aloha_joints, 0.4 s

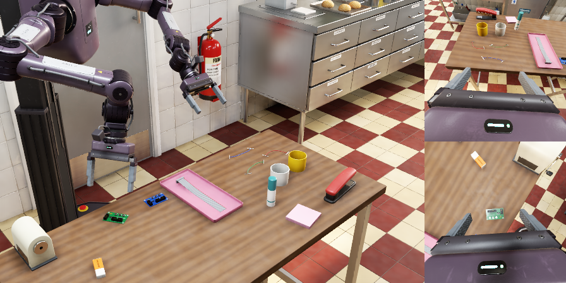R joints 75 93 -94 109 -83 -28 29, 308 -553 115, -8 -41 -91, -98 18 0, 110. L joints 68 32 -97 99 -13 -28 -98, 558 -74 137, 58 -58 -57, -71 -70 0, 110. Torso joints 792. Camera 658 -1655 900, -5 86 -50, 100 6 0
[1.189, 0.561, -1.693, 1.736, -0.232, -0.491, -1.702, 1.00, 1.311, 1.630, -1.643, 1.903, -1.454, -0.484, 0.500, 1.00, 0.792]

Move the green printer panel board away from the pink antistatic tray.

done
